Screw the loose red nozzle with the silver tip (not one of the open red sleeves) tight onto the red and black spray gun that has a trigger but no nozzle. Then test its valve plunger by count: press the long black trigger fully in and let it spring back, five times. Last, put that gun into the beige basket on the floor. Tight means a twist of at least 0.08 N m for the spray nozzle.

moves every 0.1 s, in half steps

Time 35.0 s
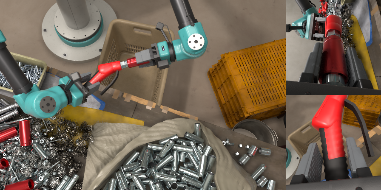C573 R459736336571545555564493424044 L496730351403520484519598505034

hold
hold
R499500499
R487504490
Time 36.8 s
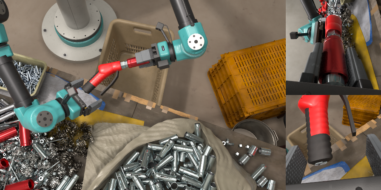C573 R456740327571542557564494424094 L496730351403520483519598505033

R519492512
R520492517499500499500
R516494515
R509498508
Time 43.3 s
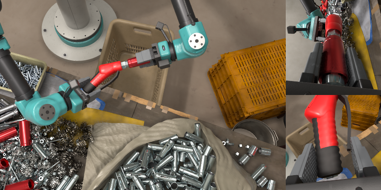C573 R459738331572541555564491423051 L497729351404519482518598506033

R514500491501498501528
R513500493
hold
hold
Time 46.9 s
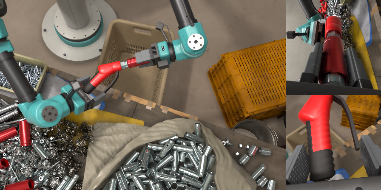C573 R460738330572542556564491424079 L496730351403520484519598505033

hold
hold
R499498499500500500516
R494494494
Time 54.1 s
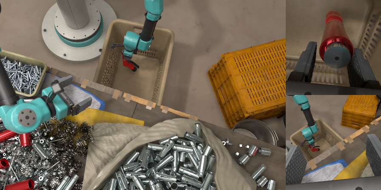C573 R450723323571542556564492424094 L485903442489599502527501596055

L500498500
L501480499
L501456499
L499430499
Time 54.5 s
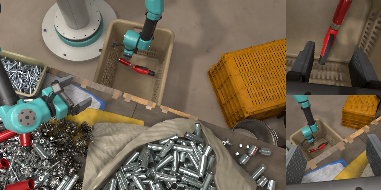C573 R450723323571542556564492424094 L485898442489599502527501596055

L499410501500500500539
L500398500
L499392499
L497388500
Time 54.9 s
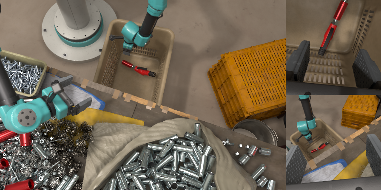C573 R450723323571542556564492424094 L485876442490599501527502596073

L499388501
L499392501
L499398501
L499412501
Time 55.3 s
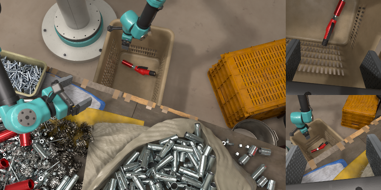C573 R450723323571542556564492424094 L485853442490599501527501596094

L500428500
L499458501
hold
L499498501
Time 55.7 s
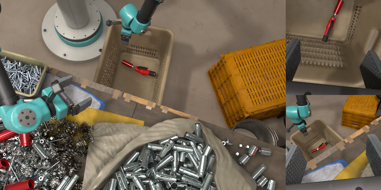C573 R450723323571542556564492424094 L485843442490599502527501596094

hold
hold
hold
hold
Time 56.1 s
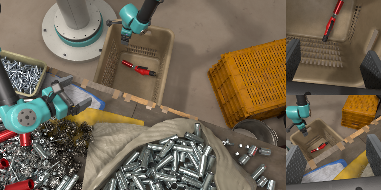C573 R450723323571542556564492424094 L485843442489599502527501596094

hold
hold
hold
hold
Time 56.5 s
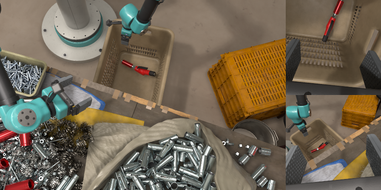C573 R450723323571542556564492424094 L485843442489599502527501596094

hold
hold
hold
hold
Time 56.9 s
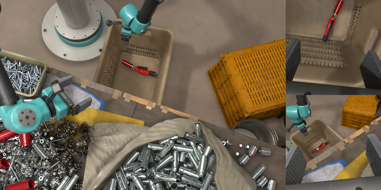C573 R450723323571542556564492424094 L485843442489599502527501596094

done
